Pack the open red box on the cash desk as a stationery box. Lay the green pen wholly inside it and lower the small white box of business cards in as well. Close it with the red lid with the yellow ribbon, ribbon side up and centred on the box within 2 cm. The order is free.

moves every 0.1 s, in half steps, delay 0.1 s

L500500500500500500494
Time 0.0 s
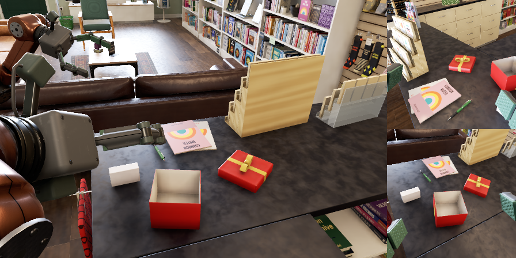C532 R471564339525554580594465494138e419597247 L424575477593532481470535411138e306617508

L506508498500502502500
L516522496498506504482
L534548492496514510500
L552574486494520514477
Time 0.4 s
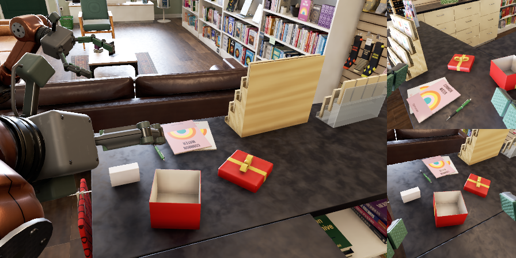C532 R471564339525554580594465494138e419597247 L425577476592533479468535412124e306618508

L568596484492528518500
L578610480492532522475
L582616480492534524500e576520494
L582618478494534526477e588516492
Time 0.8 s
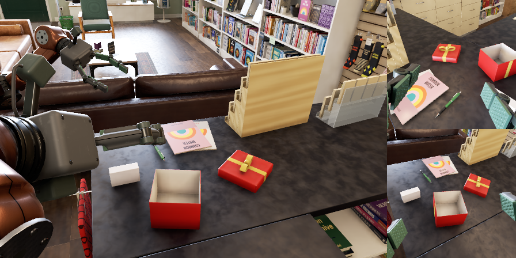C532 R471564339525554580594465494138e419597247 L436592474584541464451527417094e313620508

L582620478496534526500
L582620478498534526476
L582620478500536526500
L582620480502536526478
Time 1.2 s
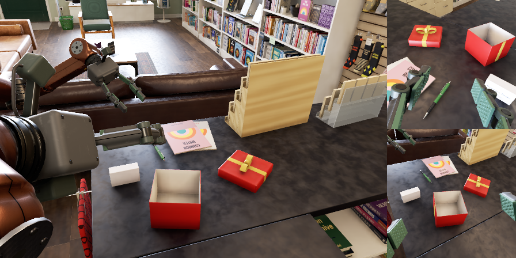C532 R471564339525554580594465494138e419597247 L451614470566552446431515430062e332623506

L582618480504536526500
L582620480506536526484e632486472
L570612482506534524500
L554600486506532522500
